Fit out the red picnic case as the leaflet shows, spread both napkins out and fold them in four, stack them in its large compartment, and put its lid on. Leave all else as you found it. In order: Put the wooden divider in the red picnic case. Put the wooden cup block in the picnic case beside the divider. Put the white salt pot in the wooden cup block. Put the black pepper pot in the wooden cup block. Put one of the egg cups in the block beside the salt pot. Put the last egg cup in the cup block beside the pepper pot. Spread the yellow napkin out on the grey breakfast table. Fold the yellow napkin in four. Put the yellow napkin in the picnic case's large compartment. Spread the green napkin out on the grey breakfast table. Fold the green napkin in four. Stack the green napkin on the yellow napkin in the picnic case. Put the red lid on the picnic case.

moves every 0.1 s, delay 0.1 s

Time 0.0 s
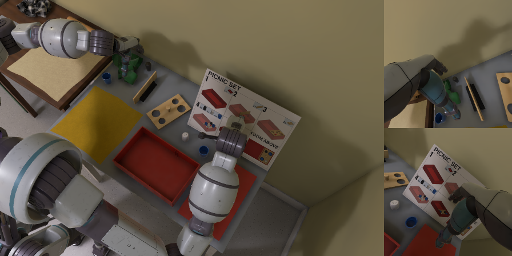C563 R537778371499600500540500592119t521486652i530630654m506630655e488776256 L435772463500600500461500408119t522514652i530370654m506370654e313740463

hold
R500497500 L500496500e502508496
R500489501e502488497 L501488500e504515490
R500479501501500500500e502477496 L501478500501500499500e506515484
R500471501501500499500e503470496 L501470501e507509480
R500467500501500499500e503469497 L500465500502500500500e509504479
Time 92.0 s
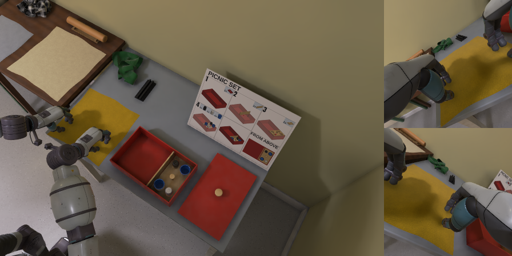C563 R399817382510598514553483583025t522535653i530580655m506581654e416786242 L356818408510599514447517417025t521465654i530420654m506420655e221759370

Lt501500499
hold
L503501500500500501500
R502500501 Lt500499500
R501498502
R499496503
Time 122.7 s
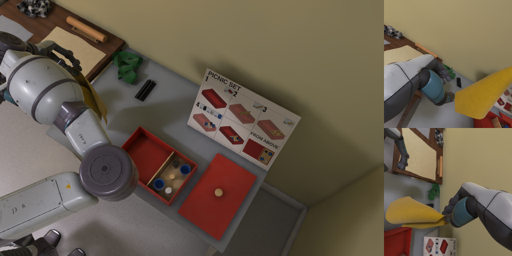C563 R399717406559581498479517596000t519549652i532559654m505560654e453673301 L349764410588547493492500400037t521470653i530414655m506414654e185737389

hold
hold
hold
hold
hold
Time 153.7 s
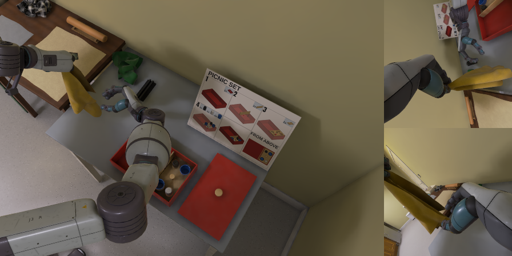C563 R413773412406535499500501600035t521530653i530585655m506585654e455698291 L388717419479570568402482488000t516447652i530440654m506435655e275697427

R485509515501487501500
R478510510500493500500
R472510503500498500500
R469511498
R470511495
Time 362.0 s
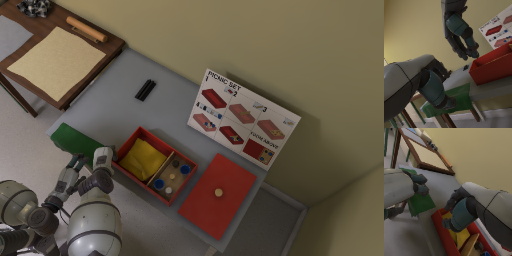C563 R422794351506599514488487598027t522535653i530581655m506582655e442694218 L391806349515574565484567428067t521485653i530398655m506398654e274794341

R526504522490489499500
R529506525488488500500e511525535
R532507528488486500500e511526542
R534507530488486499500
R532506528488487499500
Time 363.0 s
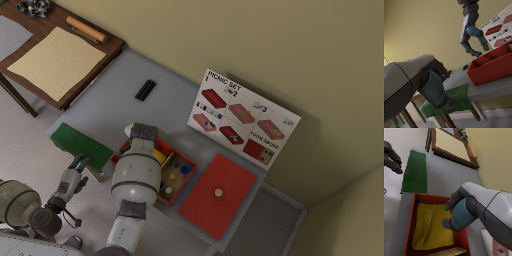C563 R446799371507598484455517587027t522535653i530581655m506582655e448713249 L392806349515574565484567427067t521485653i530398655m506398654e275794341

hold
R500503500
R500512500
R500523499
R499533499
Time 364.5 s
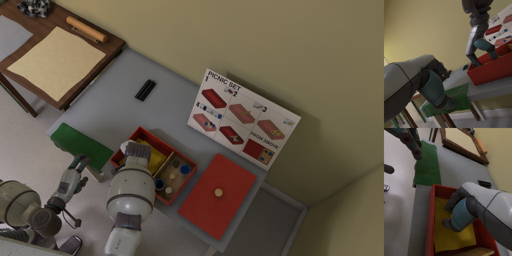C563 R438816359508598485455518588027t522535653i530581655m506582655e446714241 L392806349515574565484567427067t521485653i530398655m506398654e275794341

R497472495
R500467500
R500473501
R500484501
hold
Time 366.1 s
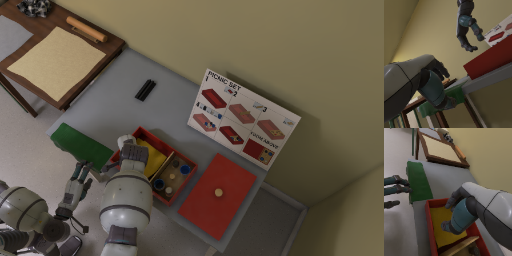C563 R438792357492599492477506597042t521527653i530589655m506589655e446701229 L392822349519549585489587453070t521487653i530397655m506396654e277794338

R502478499506517509500 L502524506513500497500
R501481499506517508500 L506514515
R501486499506516508500 L509506522
R500489500505516509500 L510501525499500500500
R501489499505516509500 L509501525
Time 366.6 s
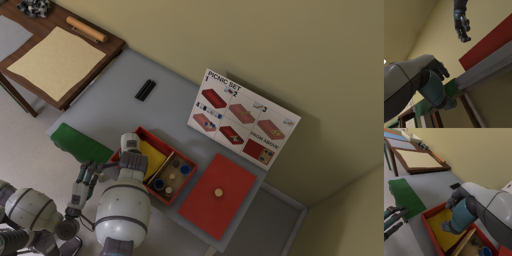C563 R438783357477597506506495600042t521527653i530590655m506589655e444693222 L394828357520538591492593463070t521487653i530397655m506396654e281793338

R500488499505517509500 L509500524
R501488498506517508500 L508500521
R500489499506517508500 L506500513
R500489499505516508500
R499489498505516508500
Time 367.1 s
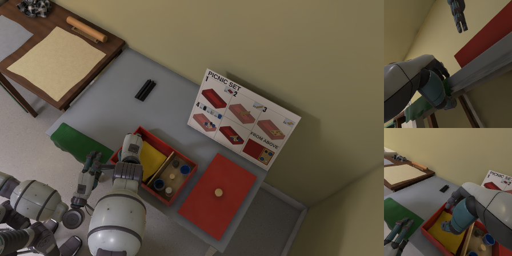C563 R438777358467592522536490593042t521527653i530590655m506589655e442686216 L398828365520538590492593463070t521487653i530397655m506396654e283792342

R500489498505516508500
R500489499505516508500
R500490499505515508500
R499490499505514507500
R499491499505514507500
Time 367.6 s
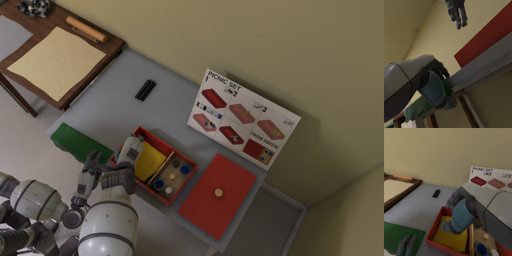C563 R437772358463585539560489579042t521527653i530590655m506589655e440680212 L398828365520538590492593463070t521487653i530397655m506396654e283792342

R499490500505514507500
R499490499505515508500
R500488499505517508500
R499488499505517509500
R498488500505517509500
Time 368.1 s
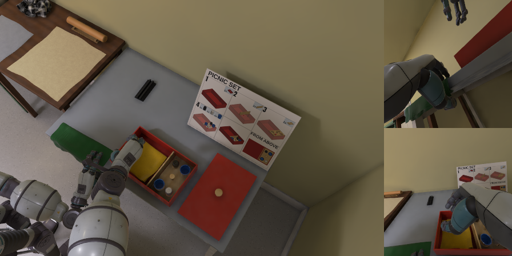C563 R437766358465576555580493560042t521527653i530590655m506589655e438677209 L398828365520538590492593463070t521487653i530397655m506396654e283792342

R499489500506517508500
R499490500505516507500
R499491500504512506500
R499494499503509505500
hold
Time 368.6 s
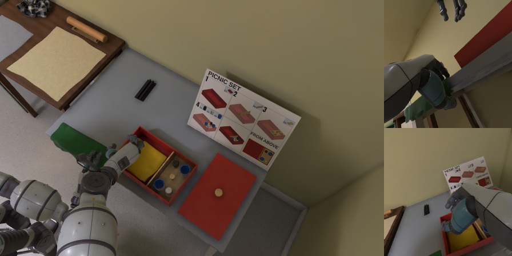C563 R437761358471567568592500539042t521527653i530590655m506589655e437676208 L398828365520538590492593463070t521487653i530397655m506396654e283792342

R500499500
hold
hold
L500496500t500499500m500501500
L499492500t500495500i500504500m500504500
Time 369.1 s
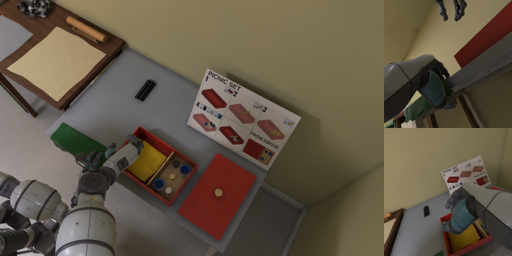C563 R437761358472567569593500538042t521527653i530590655m506589655e437676208 L398828365520538590492593463070t521487653i530397655m506397654e283792342

L499491499t500494500i500505500m500505500
L497494497m500505500
L496497493t500496500i500505500m500505500
L495500491t500496500i500505500m500505500
L494501490i500505500m500505500
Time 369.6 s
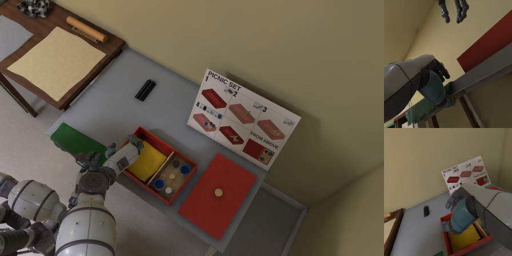C563 R437761358472567569592500538042t521527653i530590655m506589655e437676208 L396825363520538590492593463056t521480653i530404655m506404654e281792342

L494500491t500497500i500506500m500505500
L494499491t500496500i500506500m500505500
L495498491t500496500i500506500m500505500
L495497491t500501500i500506500m500505500
L496496493i500506500m500505500
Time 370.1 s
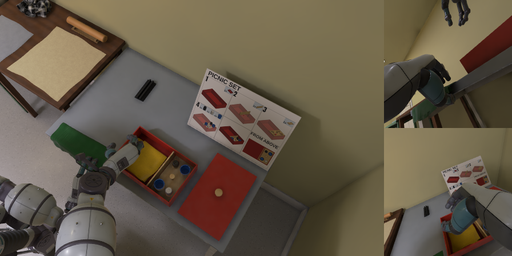C563 R437761358472567569592500538042t521527653i530590655m506589655e437676208 L394824358520538590492593463044t521476653i530413655m506412654e279793340

L496494494i500506500m500505500
L497493496i500506500m500505500e499500504
L498493497i500506500m500505500
L500493498i500506500m500505500
L500493497i500506500m500505500
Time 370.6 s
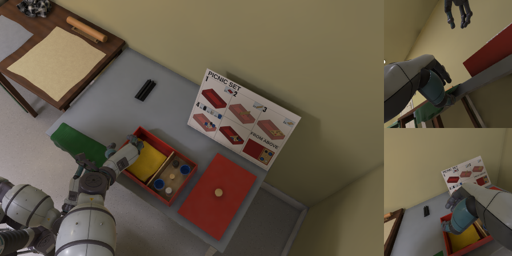C563 R437761358472567569592500538042t521527653i530590655m506589655e437676208 L392821356520538590492593463038t521479653i530422655m506420654e278793341

L500492498i500506500m500505500
L499493499i500506500m500505500
L500493499i500506500m500505500
L500497499i500507500m500505500
L500500499i500507500m500505500
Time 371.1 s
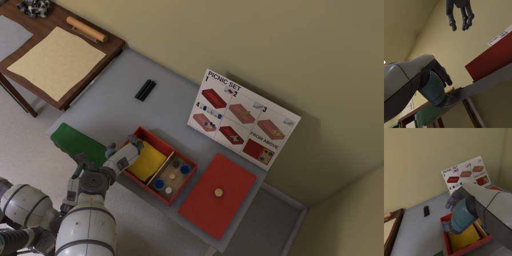C563 R437761358472567569592500538042t521527653i530590655m506589655e437676208 L392818355520538590492593463030t521479653i530431655m506427655e277794341

L499503499i500507499m500505500
L500503499i500507499m500505500
L500504499m500505500
L500503499m500505500
L500502499m500505500
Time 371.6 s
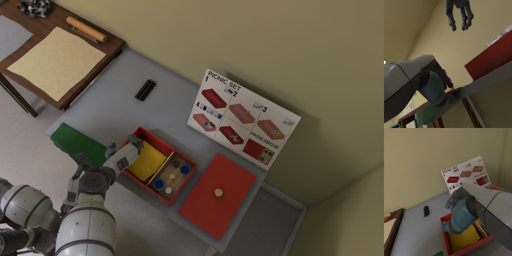C563 R437761358472567569592500538042t521527653i530590655m506589655e437676208 L392819355520538590492593463021t521479653i530440654m506435655e277794341

L500499499t500491500m500501500
L500494500496500501500t501481498i500507498m500503498
L500487501492500502500t500491500i500499500m500503500
L500479501487500503500t500494500i500499500
L500474502483500504500t499496501
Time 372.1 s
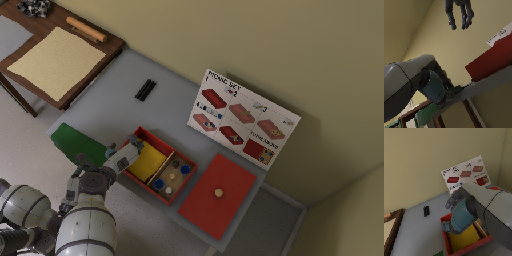C563 R437761358472567569592500538042t521527653i530590655m506589655e437676208 L392815355519547586490588454005t522467653i530444652m506439655e275794341

L500471503481501504500t500493500e490502503
L500470504482501504500t500492500e498499511
L501470508482500503500t500491500e505496519
L502468513483500503500t500494500e509494523
L503463523484499500500t501485496i500504499m500503498e506496518
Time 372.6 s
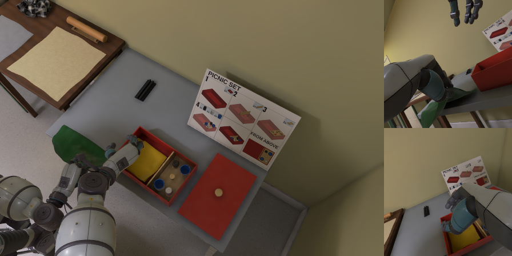C563 R437760358472567569592500538042t521527653i530590655m506589655e437676208 L392802357516573566485568429000t521461655i530442653m506440655e274793347

L504458532485499496500t503474491i499511495m501507495e502499509
L504455539485499494500t504466487i499517492m501510494e502499507
L504455541486499494500t504469488e505497511
L504456542487499494500e511492522
L505458541487499494500i500519491e515489527
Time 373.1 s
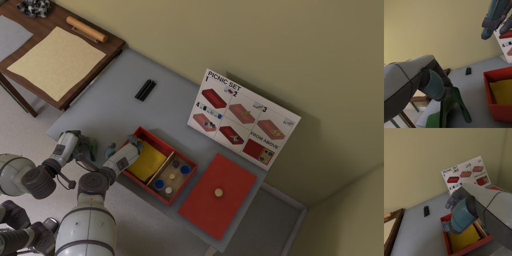C563 R437760358472567569592500538042t521527653i530590655m506589655e437676208 L394781374522586546491548413000t520456653i528440654m506443653e276792354

L505457542487499494500e517487531
L505457542486499494500e519485532
L505458542486499494500e519482536
L504457541486499494500t504472489e520481535
L504458541486499494500e520479535
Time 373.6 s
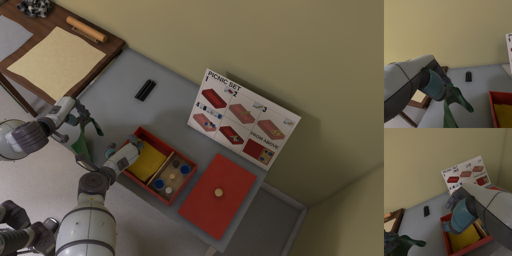C563 R437760358472567569592500538042t521527653i530590655m506589655e437676208 L397760394532592524496527404000t521456653i530440654m506443653e285784370

L504458541486500494500e519477536
L505458542486500494500e517472542
L504460540487499494500e517473534
L503467534489499495500e515479522
L502476523492500497500e511484517
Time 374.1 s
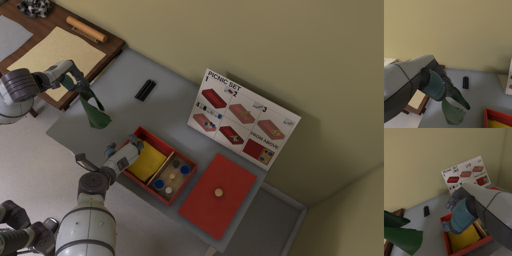C563 R437761358472567569592500538042t521527653i530590655m506589655e437676208 L399740413541591503499504400000t521455653i530440654m506443653e294772387

L501486512496500498500e505490513
Le501495507
hold
L500500500
hold
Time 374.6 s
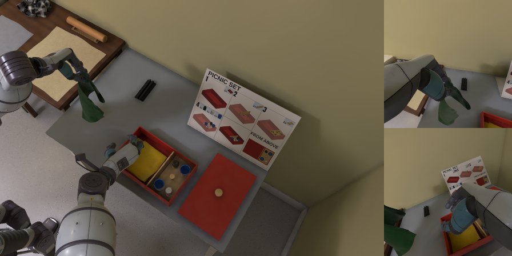C563 R437760358472567569592500538042t521527653i530590655m506589655e437676208 L400736416543590500499500400000t521455653i530440654m506443653e295769390

hold
hold
hold
hold
hold
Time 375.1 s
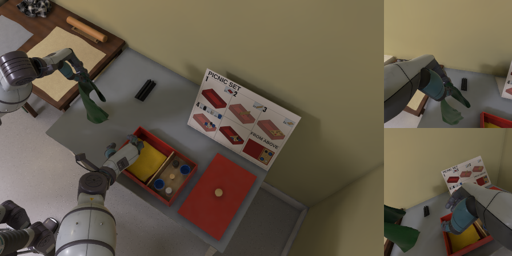C563 R437761358472567569592500538042t521527653i530590655m506589655e437676208 L400737416543590500499500400000t521455653i530440654m506443653e295770390

hold
hold
hold
hold
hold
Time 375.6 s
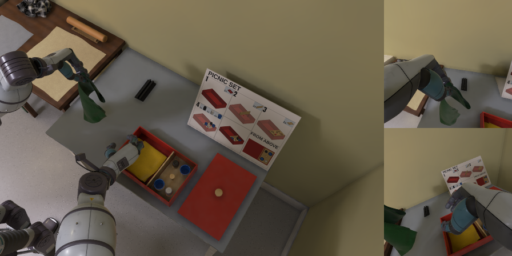C563 R437761358472567569592500538042t521527653i530590655m506589655e437676208 L400737416543590500499500400000t521455653i530440654m506443653e295770390

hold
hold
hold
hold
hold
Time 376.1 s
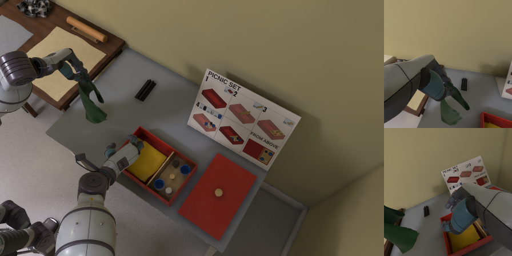C563 R437761358472567569592500538042t521527653i530590655m506589655e437676208 L400737416543590500499500400000t521455653i530440654m506443653e295770390

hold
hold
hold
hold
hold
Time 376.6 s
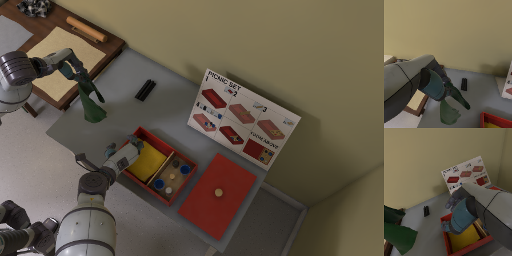C563 R437761358472567569592500538042t521527653i530590655m506589655e437676208 L400737416543590500499500400000t521455653i530440654m506443653e295770390

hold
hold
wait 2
R494498509502501501500t500499500i500501500m500501500
R488496520504502501500
R480493533506502502500
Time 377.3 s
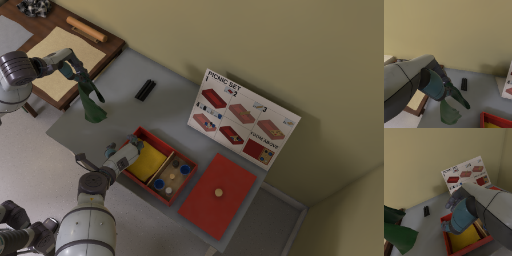C563 R435760360472566570593500537043t521526653i530590655m506589655e439679210 L400736416543590500499500400000t521455653i530440654m506443653e295770390

R475491541507503503500
R472489545508503503500
R472490545509503503500e515536539 L500500500499500500500
R473491545509504503500e514537542 L500500500
R474494544508503503500
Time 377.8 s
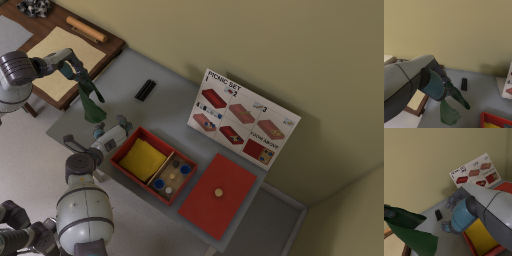C563 R423755381473555579594500533044t521526653i530590655m506590655e446696227 L400737416543590499499500400000t521455653i530440654m506443653e295770390

R479501539505502502500
R485506533503501501500
R489511530502501500500
R490514527
R492515525
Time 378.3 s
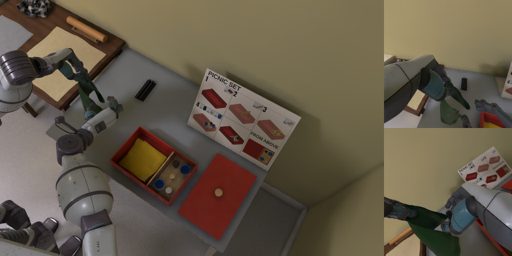C563 R414757399474548583595500530044t521526653i530590655m506590655e447713245 L400737416543590499499500400000t521455653i530440654m506443653e295769390

R494512521e500515523
R496508513
hold
hold
hold
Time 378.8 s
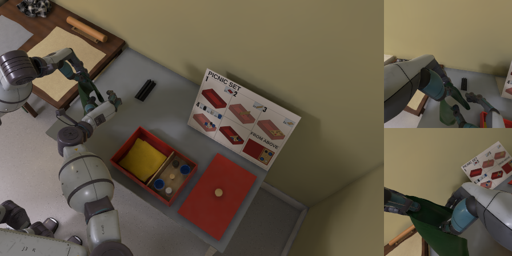C563 R412761406474548584595500530044t521526653i530590655m506590655e447717251 L400737416543590499499500400000t521455653i530440654m506443653e295769390

hold
hold
hold
hold
hold
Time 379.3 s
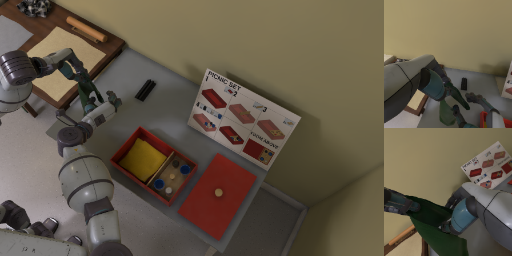C563 R412761406474548584595500530044t521526653i530590655m506590655e447717251 L400737416543590499499500400000t521455653i530440654m506443653e295769390

hold
hold
hold
hold
Ri500499500m500498500
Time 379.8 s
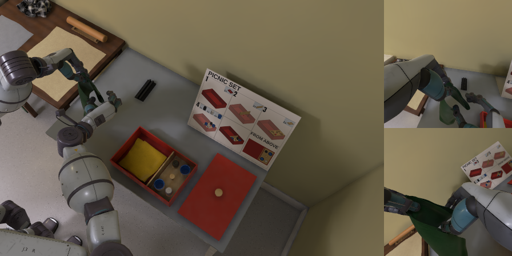C563 R412761406474548584595500530044t521526653i530590655m506590655e447717251 L400737416543590499499500400000t521455653i530440654m506443653e295769390

Rt500504500i500496500m500495500
Rt500505500i500495500m500494500
Ri500495500m500494500
Rt500504500i500495500m500494500
Rt500503500i500495500m500494500
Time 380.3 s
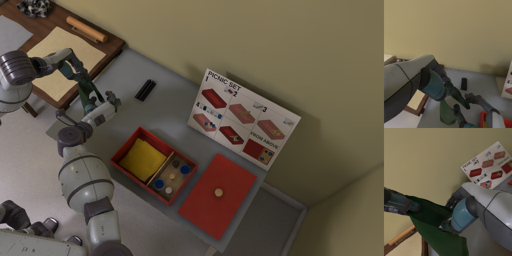C563 R412761406474548584595500530034t522530653i530585655m506583655e447717251 L400737416543590499499500400000t521455653i530440654m506443653e295769390

Rt500503500i500495500m500494500
Rt500504500i500495500m500494500
Rt500504500i500495500m500494500
Rt500504500i500495500m500494499
Rt500504500i500494500m500494499
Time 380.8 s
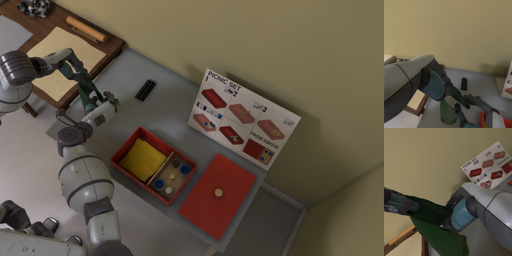C563 R412761406474548584595500530020t522536653i530577655m506574655e447717251 L400737416543590499499500400000t521455653i530440654m506443653e295769390

Rt500504500i500494500m500494500
Rt500504500i500494500m500495500
Rt499504500i500494500m500495500
Rt499505500i500494500m500495500
Rt500505500i500494500m500495500
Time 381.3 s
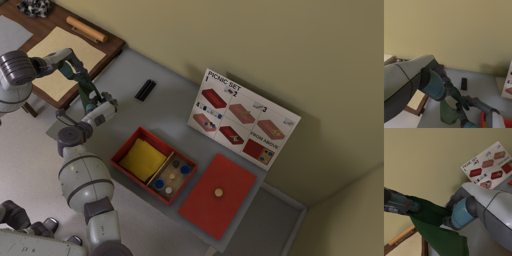C563 R412761406474548584595500530006t521541653i530569655m506566654e447717251 L400737416543590499499500400000t521455653i530440654m506443653e295769390

Rt500505500i500493499m500496500
Rt500505500i500494499
Rt500505500
Rt500506500
hold
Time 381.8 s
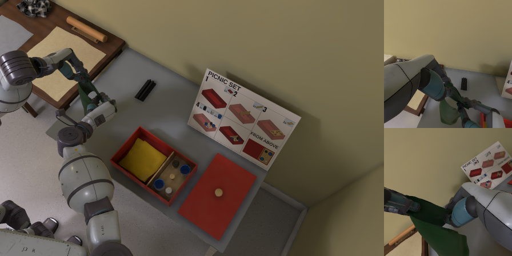C563 R412761406474548584595500530000t521546654i530564655m506561655e447717251 L400737416543590499499500400000t521455653i530440654m506443653e295769390

Rt501511497i499491497m501497499
Rt502522492i498484494m501493497
Rt504532486i498477490m501490494
Rt504533486
R497498496498498500500 L495501497499501500500
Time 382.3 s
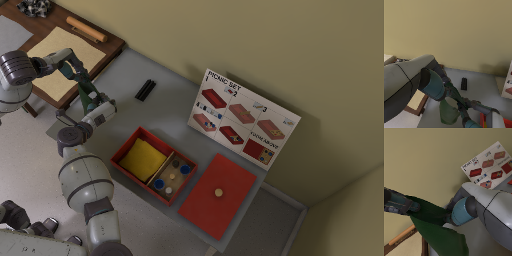C563 R412761406474548584595500530000t521547654i529563655m506560654e447717251 L400737416543590499499500400000t521455653i530440654m506443653e295769390

R493497491495495499500m501491495 L489502494497503499500
R488494485491491498500 L480503489495505498500e480508505
R484493481488489497500 L473504485494507498500e468505517
R481491479486487497500 L468506484493508498500e460501525
R480491479485486498500 L468507483492509498500e456499525
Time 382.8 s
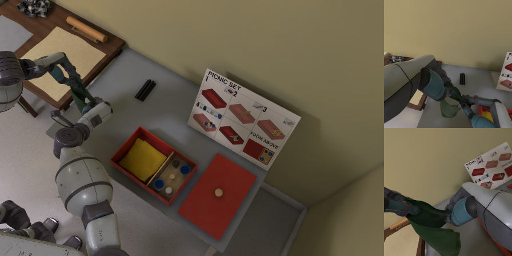C563 R405759398465561571590502543000t521547654i530563655m505559654e449707246 L390738410545589489490493401000t521455653i530440654m506443653e283772394

R480491478485486498500 L469507482491509498500e455497525
R480491478485486498500 L470507481491509498500e456499519
R480491478485486497500 L470507481491509498500e461506505
R479491479485486497500 L470508481491509497500e466513493
R478490480485486498500 L471507481491509497500
